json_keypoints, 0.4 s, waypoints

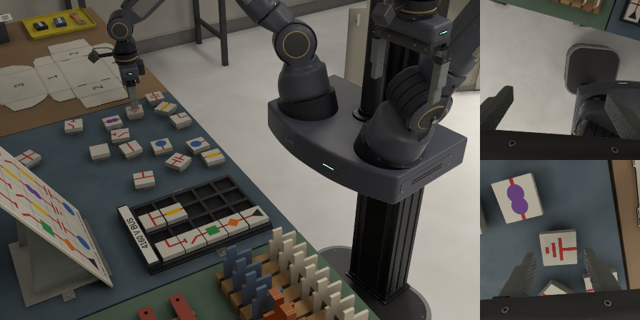R 400 -513 57, 0 1 -100, -36 -93 -1, 57. L 282 320 395, 0 0 -100, 0 -100 0, 110. Base. Camera 1010 849 850, -48 -66 -57, -80 60 -4
{"right": {"points": [399.4, -514.3, 176.8, 413.6, -477.6, 57.1, 386.1, -549.4, 56.5]}, "left": {"points": [282.0, 320.0, 515.0, 281.8, 255.0, 395.0, 281.8, 385.0, 395.0]}, "base": [0.0, 0.0, 0.000]}

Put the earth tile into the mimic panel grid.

{"right": {"points": [400.0, -512.3, 164.3, 414.3, -475.9, 44.5, 386.8, -547.7, 44.1]}, "left": {"points": [281.8, 320.3, 515.0, 281.7, 255.3, 395.0, 281.7, 385.3, 394.9]}, "base": [0.1, 0.0, 0.000]}
